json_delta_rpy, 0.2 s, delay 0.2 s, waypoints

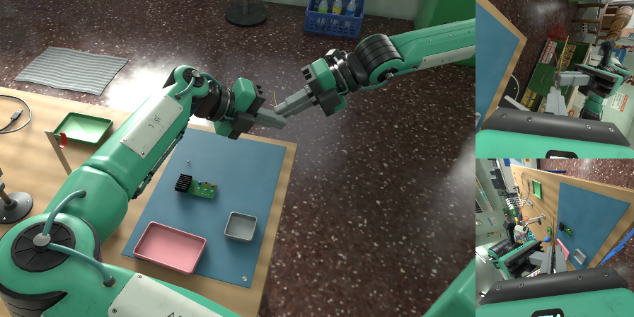R 571 -65 178, 42 76 -50, -25 -43 -87, 5. L 553 -38 178, -41 -76 -50, -24 -44 86, 0. Camera 167 387 722, 51 -42 -76, -64 -77 0

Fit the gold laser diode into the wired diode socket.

{"right": {"position": {"x": 0.2, "y": -0.4, "z": -0.2}, "rotation": {"roll": 0.4, "pitch": -0.5, "yaw": 0.2}, "grip": 0.00}, "left": {"position": {"x": 3.1, "y": -2.4, "z": 0.0}, "rotation": {"roll": 0.0, "pitch": -0.1, "yaw": -0.1}}}
